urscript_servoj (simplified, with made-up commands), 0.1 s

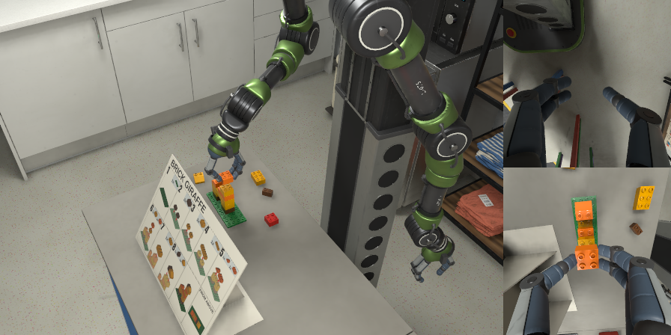R joints -43 -30 120 -25 -58 -138, 284 -84 953, 0 0 -100, -99 -15 0, 25, tips 0 -21 144, 12 21 146, -12 21 146. L joints -7 -41 43 0 -43 0, -239 262 684, -2 0 -100, -99 13 2, 46, tips 0 32 145, 12 -31 147, -12 -31 147. Torso joints 814. Base. Camera 551 972 1985, -23 -70 -68, -95 33 -2
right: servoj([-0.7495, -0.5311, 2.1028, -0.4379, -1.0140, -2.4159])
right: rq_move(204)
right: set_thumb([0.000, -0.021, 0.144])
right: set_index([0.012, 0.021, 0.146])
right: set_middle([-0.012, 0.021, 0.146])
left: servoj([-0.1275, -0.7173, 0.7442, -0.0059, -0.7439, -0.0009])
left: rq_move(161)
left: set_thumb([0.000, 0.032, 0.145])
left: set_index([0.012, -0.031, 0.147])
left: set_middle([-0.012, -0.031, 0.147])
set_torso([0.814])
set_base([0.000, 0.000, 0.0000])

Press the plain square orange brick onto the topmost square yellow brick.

right: servoj([-0.7412, -0.5082, 2.0662, -0.4223, -1.0215, -2.4308])
right: rq_move(234)
right: set_thumb([0.000, 0.002, 0.135])
right: set_index([0.012, 0.001, 0.138])
right: set_middle([-0.012, -0.001, 0.137])
left: rq_move(162)
